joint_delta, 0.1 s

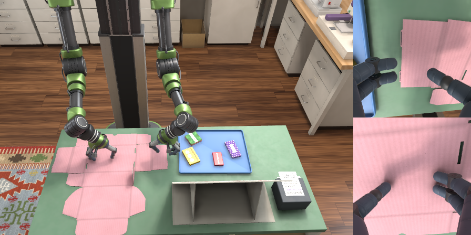R joints -10 13 74 41 -81 96, 539 -37 866, 1 -1 -100, 0 -100 1, 66, tips 0 -43 142, 12 41 143, -12 40 143. L joints 13 14 77 46 -100 81, 542 255 890, 0 -15 -99, -1 -99 15, 42, tips 0 30 129, 12 -29 131, -12 -29 131. Torso joints 750. Base. Camera 1308 270 1971, -68 4 -74, 4 100 1

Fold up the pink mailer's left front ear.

R496501482486512499497t500502501i500501500m500498501 L498499529503482521500t500500500i500500500m500500500 T499
